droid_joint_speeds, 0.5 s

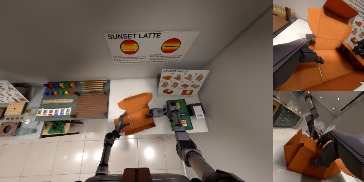R joints 4 9 63 78 -92 -114, 311 -128 74, -6 56 -83, -9 82 56, 55, tips 15 12 124, 24 81 125, 5 82 125, -11 40 64, -27 38 58. L joints -29 -4 88 73 -29 -24, 253 75 46, 15 -80 -58, -96 -26 12, 76, tips 22 -41 126, 29 -131 105, 5 -135 104, -19 -133 102, -45 -125 81. Torso joints 739. Base. Camera 216 -1 976, 36 -1 -93, -2 -100 0

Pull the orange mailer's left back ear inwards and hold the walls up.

[-0.07, -0.05, 0.10, -0.03, 0.04, 0.04, 0.44, 0.000, 0.000, 0.000, 0.000, 0.000, 0.000, 0.000, 0.000, 0.000, 0.000, 0.000, 0.002, 0.000, 0.000, 0.000, 0.12, 0.03, -0.04, -0.09, -0.02, 0.14, 0.18, 0.000, 0.002, 0.002, 0.000, 0.000, 0.000, 0.000, -0.008, -0.006, 0.000, 0.000, 0.000, 0.000, 0.000, 0.000, 0.000, 0.000, 0.000, 0.000]
